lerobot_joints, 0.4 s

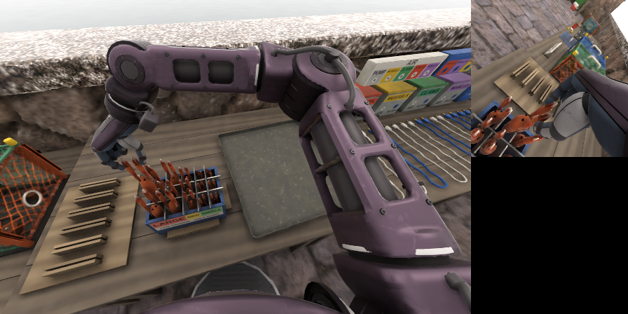R joints 107 -1 -86 89 120 -59 -20, 341 219 252, -1 -1 -100, -32 95 -1, 18, tips 13 18 104, 13 59 105, 5 38 54, -8 35 48, -18 35 44. Torso joints 637. Base. Head -1 50. Camera 128 -2 522, 64 -2 -77, -3 -100 0
{"j1.pos": 106.8, "j2.pos": -1.1, "j3.pos": -86.3, "j4.pos": 89.2, "j5.pos": 119.7, "j6.pos": -58.9, "j7.pos": -20.5, "grip.pos": 22, "thumb_x.pos": 12.8, "thumb_y.pos": 18.1, "thumb_z.pos": 104.5, "index_x.pos": 13.0, "index_y.pos": 59.2, "index_z.pos": 105.0, "middle_x.pos": 5.2, "middle_y.pos": 37.8, "middle_z.pos": 54.0, "ring_x.pos": -8.1, "ring_y.pos": 35.0, "ring_z.pos": 48.4, "little_x.pos": -18.1, "little_y.pos": 34.7, "little_z.pos": 43.6, "t1.pos": 636.7, "forward.pos": 0.0, "left.pos": 0.0, "turn_left.pos": 0.0, "pan.pos": -1.5, "tilt.pos": 50.0}

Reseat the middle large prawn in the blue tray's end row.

{"j1.pos": 99.6, "j2.pos": -1.2, "j3.pos": -91.1, "j4.pos": 91.4, "j5.pos": 113.9, "j6.pos": -54.2, "j7.pos": -20.7, "grip.pos": 3, "thumb_x.pos": 13.6, "thumb_y.pos": 26.2, "thumb_z.pos": 103.2, "index_x.pos": 13.4, "index_y.pos": 52.5, "index_z.pos": 103.7, "middle_x.pos": 5.2, "middle_y.pos": 37.8, "middle_z.pos": 53.9, "ring_x.pos": -8.3, "ring_y.pos": 34.3, "ring_z.pos": 49.2, "little_x.pos": -17.8, "little_y.pos": 34.7, "little_z.pos": 43.4, "t1.pos": 636.7, "forward.pos": -0.2, "left.pos": 0.1, "turn_left.pos": 0.0, "pan.pos": -1.5, "tilt.pos": 50.0}
